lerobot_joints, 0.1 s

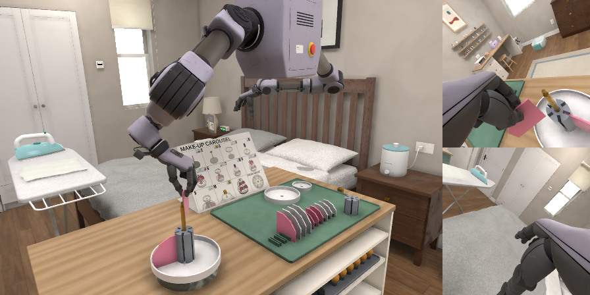R joints -23 54 126 19 -51 44, 438 -412 345, 19 2 -98, 98 -7 19, 96, tips 15 -12 123, 26 105 124, 5 106 125, -16 106 122, -40 102 103. L joints -39 61 129 81 -94 -118, 122 370 230, -6 -4 -100, 85 52 -8, 0, tips 15 -40 124, 21 -54 125, 5 -53 126, -12 -42 56, -28 -39 51. Torso joints 679. Base. Camera -517 962 603, 61 -75 -26, -78 -63 -4
{"right_j1.pos": -22.7, "right_j2.pos": 54.3, "right_j3.pos": 126.1, "right_j4.pos": 19.0, "right_j5.pos": -50.7, "right_j6.pos": 43.9, "right_grip.pos": 100, "right_thumb_x.pos": 15.0, "right_thumb_y.pos": -12.1, "right_thumb_z.pos": 123.1, "right_index_x.pos": 25.9, "right_index_y.pos": 105.4, "right_index_z.pos": 124.4, "right_middle_x.pos": 5.0, "right_middle_y.pos": 106.3, "right_middle_z.pos": 125.3, "right_ring_x.pos": -16.1, "right_ring_y.pos": 106.2, "right_ring_z.pos": 121.7, "right_little_x.pos": -39.7, "right_little_y.pos": 102.0, "right_little_z.pos": 103.2, "left_j1.pos": -39.2, "left_j2.pos": 60.5, "left_j3.pos": 129.2, "left_j4.pos": 81.5, "left_j5.pos": -94.0, "left_j6.pos": -117.7, "left_grip.pos": 0, "left_thumb_x.pos": 14.8, "left_thumb_y.pos": -40.2, "left_thumb_z.pos": 124.2, "left_index_x.pos": 21.1, "left_index_y.pos": -54.4, "left_index_z.pos": 125.2, "left_middle_x.pos": 5.0, "left_middle_y.pos": -53.3, "left_middle_z.pos": 125.6, "left_ring_x.pos": -11.7, "left_ring_y.pos": -42.5, "left_ring_z.pos": 55.7, "left_little_x.pos": -27.6, "left_little_y.pos": -39.3, "left_little_z.pos": 50.9, "t1.pos": 679.0, "forward.pos": 0.0, "left.pos": 0.0, "turn_left.pos": 0.0}

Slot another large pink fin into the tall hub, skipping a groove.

{"right_j1.pos": -22.8, "right_j2.pos": 54.5, "right_j3.pos": 126.1, "right_j4.pos": 19.0, "right_j5.pos": -50.6, "right_j6.pos": 44.1, "right_grip.pos": 100, "right_thumb_x.pos": 15.0, "right_thumb_y.pos": -12.0, "right_thumb_z.pos": 123.1, "right_index_x.pos": 25.9, "right_index_y.pos": 105.4, "right_index_z.pos": 124.4, "right_middle_x.pos": 5.0, "right_middle_y.pos": 106.3, "right_middle_z.pos": 125.3, "right_ring_x.pos": -16.1, "right_ring_y.pos": 106.2, "right_ring_z.pos": 121.8, "right_little_x.pos": -39.7, "right_little_y.pos": 102.0, "right_little_z.pos": 103.2, "left_j1.pos": -41.6, "left_j2.pos": 61.9, "left_j3.pos": 127.6, "left_j4.pos": 81.3, "left_j5.pos": -91.0, "left_j6.pos": -120.1, "left_grip.pos": 0, "left_thumb_x.pos": 16.7, "left_thumb_y.pos": -56.4, "left_thumb_z.pos": 117.8, "left_index_x.pos": 20.1, "left_index_y.pos": -45.0, "left_index_z.pos": 121.4, "left_middle_x.pos": 5.0, "left_middle_y.pos": -45.5, "left_middle_z.pos": 121.6, "left_ring_x.pos": -11.6, "left_ring_y.pos": -42.5, "left_ring_z.pos": 55.7, "left_little_x.pos": -27.3, "left_little_y.pos": -39.4, "left_little_z.pos": 50.9, "t1.pos": 679.0, "forward.pos": 0.1, "left.pos": 0.0, "turn_left.pos": 0.0}
